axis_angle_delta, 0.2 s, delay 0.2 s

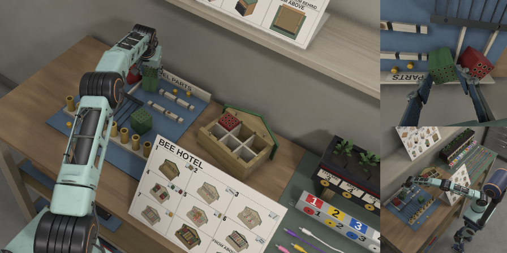R 766 306 113, 36 15 -92, -37 93 0, 55. Base. Camera -166 -344 1201, 57 27 -78, 53 -84 9

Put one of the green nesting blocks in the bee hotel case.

position: -0.4 -4.8 7.7; rotation: -0.03 -0.02 -1.00 6.1; gripper: 4.6
base: 0.0 0.0 0.0
